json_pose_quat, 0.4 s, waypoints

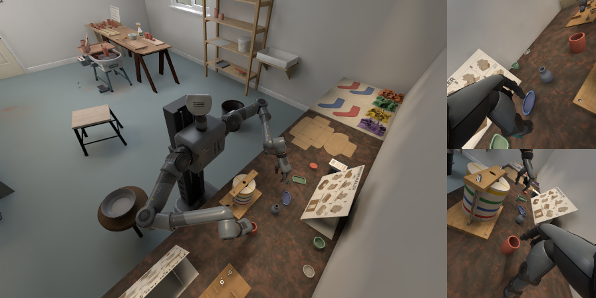R 509 -222 892, -1 1 -100, 35 94 0, 69, tips 16 -12 122, 29 104 124, 6 44 75, -13 40 67. L 511 221 887, 1 -1 -100, -90 44 -1, 31, tips 17 -14 123, 26 -78 125, 6 -44 75, -13 -40 66. Base. Camera 630 -581 1859, -41 56 -72, 79 62 4
{"right": {"position": [0.509, -0.222, 0.892], "rotation": [0.003, -0.180, -0.984, -0.003], "gripper": 0.069, "thumb": [0.016, -0.012, 0.122], "index": [0.029, 0.104, 0.124], "middle": [0.006, 0.044, 0.075], "ring": [-0.013, 0.040, 0.067]}, "left": {"position": [0.511, 0.221, 0.887], "rotation": [0.002, -0.527, 0.850, -0.005], "gripper": 0.031, "thumb": [0.017, -0.014, 0.123], "index": [0.026, -0.078, 0.125], "middle": [0.006, -0.044, 0.075], "ring": [-0.013, -0.040, 0.066]}, "base": [0.000, 0.000, 0.000]}

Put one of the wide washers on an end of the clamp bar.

{"right": {"position": [0.545, -0.239, 0.910], "rotation": [0.002, -0.306, -0.952, -0.003], "gripper": 0.040, "thumb": [0.017, 0.011, 0.112], "index": [0.027, 0.088, 0.122], "ring": [-0.013, 0.041, 0.067]}, "left": {"thumb": [0.016, -0.013, 0.123], "index": [0.026, -0.079, 0.125], "middle": [0.006, -0.044, 0.074]}}
